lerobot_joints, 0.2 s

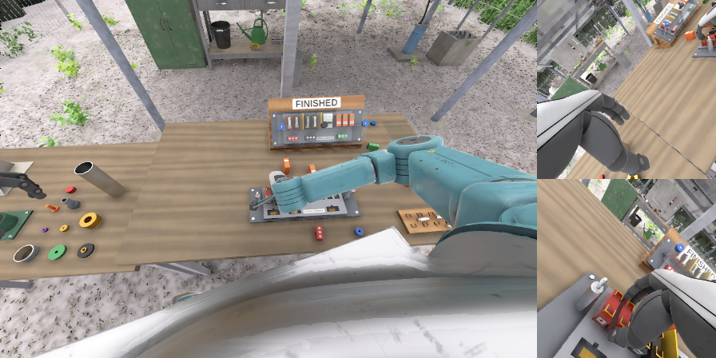R joints 56 37 -96 121 13 -91 105, 386 -136 35, 1 0 -100, 97 -24 1, 47, tips 14 15 124, 21 77 125, 4 78 124. L joints 63 99 -59 119 100 -51 -11, 387 401 264, 1 0 -100, -87 50 -1, 66, tips 15 -6 124, 21 -88 125, 4 -87 125. Torso joints 384. Base. Head -18 57. Camera 109 -22 587, 52 -17 -84, -31 -95 0
{"right_j1.pos": 56.5, "right_j2.pos": 36.9, "right_j3.pos": -95.6, "right_j4.pos": 120.7, "right_j5.pos": 12.6, "right_j6.pos": -91.1, "right_j7.pos": 104.5, "right_grip.pos": 49, "right_thumb_x.pos": 14.2, "right_thumb_y.pos": 15.0, "right_thumb_z.pos": 124.3, "right_index_x.pos": 20.7, "right_index_y.pos": 77.0, "right_index_z.pos": 124.9, "right_middle_x.pos": 4.2, "right_middle_y.pos": 77.7, "right_middle_z.pos": 124.4, "left_j1.pos": 62.7, "left_j2.pos": 98.8, "left_j3.pos": -59.2, "left_j4.pos": 119.2, "left_j5.pos": 100.5, "left_j6.pos": -50.6, "left_j7.pos": -10.9, "left_grip.pos": 69, "left_thumb_x.pos": 15.1, "left_thumb_y.pos": -6.1, "left_thumb_z.pos": 124.2, "left_index_x.pos": 21.3, "left_index_y.pos": -87.5, "left_index_z.pos": 125.0, "left_middle_x.pos": 4.2, "left_middle_y.pos": -87.3, "left_middle_z.pos": 125.0, "t1.pos": 383.9, "forward.pos": 0.0, "left.pos": 0.0, "turn_left.pos": 0.0, "pan.pos": -17.9, "tilt.pos": 56.9}

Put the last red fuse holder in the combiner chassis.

{"right_j1.pos": 55.8, "right_j2.pos": 36.6, "right_j3.pos": -96.2, "right_j4.pos": 119.1, "right_j5.pos": 12.2, "right_j6.pos": -89.8, "right_j7.pos": 104.6, "right_grip.pos": 34, "right_thumb_x.pos": 17.5, "right_thumb_y.pos": 46.3, "right_thumb_z.pos": 116.2, "right_index_x.pos": 20.7, "right_index_y.pos": 58.9, "right_index_z.pos": 121.4, "right_middle_x.pos": 4.3, "right_middle_y.pos": 68.1, "right_middle_z.pos": 122.4, "left_j1.pos": 62.8, "left_j2.pos": 98.4, "left_j3.pos": -58.9, "left_j4.pos": 118.9, "left_j5.pos": 100.4, "left_j6.pos": -51.0, "left_j7.pos": -10.7, "left_grip.pos": 69, "left_thumb_x.pos": 14.9, "left_thumb_y.pos": -6.2, "left_thumb_z.pos": 124.2, "left_index_x.pos": 21.3, "left_index_y.pos": -87.6, "left_index_z.pos": 125.0, "left_middle_x.pos": 4.3, "left_middle_y.pos": -87.3, "left_middle_z.pos": 125.0, "t1.pos": 383.1, "forward.pos": 0.0, "left.pos": 0.1, "turn_left.pos": 0.0, "pan.pos": -17.9, "tilt.pos": 56.9}
